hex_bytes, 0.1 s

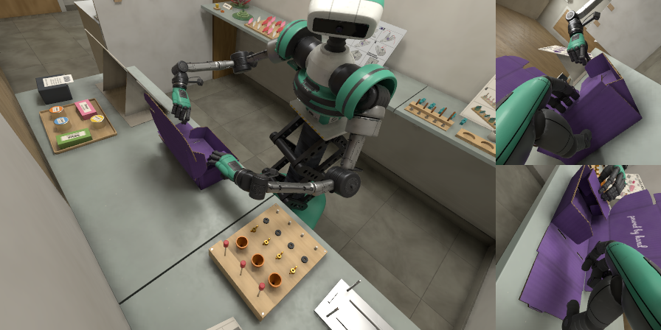R -228 707 890, -30 90 -32, 52 -12 -84, 30, tips 16 16 107, 16 78 108, 6 43 74, -10 40 66, -21 39 59. L -28 699 615, -44 83 34, 46 54 -70, 52, tips 15 -26 123, 20 -94 124, 2 -92 125, -13 -85 121, -27 -82 110. Base. Camera 1574, 8 73 68, 99 -11 0

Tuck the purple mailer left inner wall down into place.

76C7D080C8DB7838C4AFF8008008008008008008008008008008008008008008008008008008008008009E1800800800800800800800800800800800800800800800800800800
